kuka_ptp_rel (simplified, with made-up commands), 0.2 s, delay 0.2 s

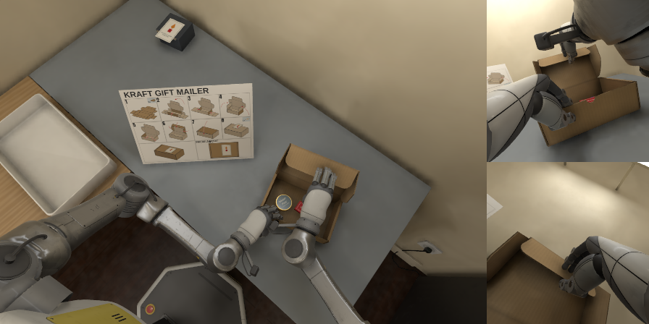R joints 41 45 -77 96 -56 -57 119, 689 -111 191, 81 16 -56, 55 11 83, 22, tips 16 33 134, 25 70 135, 7 73 136, -11 70 132. L joints 35 20 -89 97 -38 -79 123, 533 -75 63, 53 -31 -79, -85 -17 -50, 0, tips 17 -42 134, 25 -60 136, 6 -57 134, -12 -54 131. Torso joints 837. Base. Camera 347 -93 1026, 28 22 -93, 59 -81 -2

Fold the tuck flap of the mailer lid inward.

R: PTP_REL {A1 -1.82, A2 2.27, A3 0.50, A4 6.32, A5 0.68, A6 -2.36, A7 -3.44}
R: GRIP(53.6)
R: SET_thumb({thumb_x -1.3, thumb_y -5.3, thumb_z -0.7})
R: SET_index({index_x 0.9, index_y 6.0, index_z -0.1})
R: SET_middle({middle_x -0.7, middle_y 9.7, middle_z -0.8})
R: SET_ring({ring_x 0.0, ring_y 7.5, ring_z 0.2})
L: PTP_REL {A1 0.09, A2 -0.10, A3 0.34, A4 0.89, A5 0.27, A6 -0.59, A7 -0.87}
L: GRIP(1.2)
L: SET_thumb({thumb_x 1.9, thumb_y 3.6, thumb_z 0.1})
L: SET_index({index_x 0.0, index_y -4.0, index_z 1.0})
L: SET_middle({middle_x 0.1, middle_y -2.7, middle_z 0.9})
L: SET_ring({ring_x -0.5, ring_y -2.0, ring_z 0.0})
